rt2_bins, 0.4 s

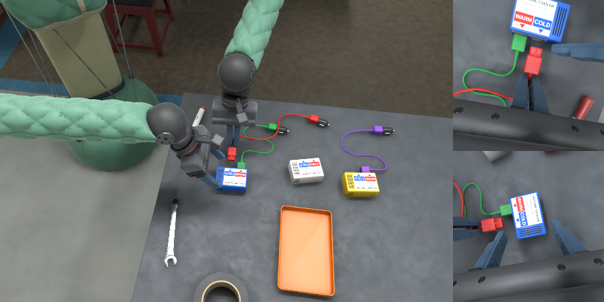R 937 137 63, 30 41 -86, 81 -59 0, 75. L 876 219 42, 27 -19 -95, -58 -82 0, 5. Camera 1314 -67 831, -46 28 -85, 51 86 0

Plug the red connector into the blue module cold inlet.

0 129 128 99 128 129 126 82 133 124 110 129 130 126 255
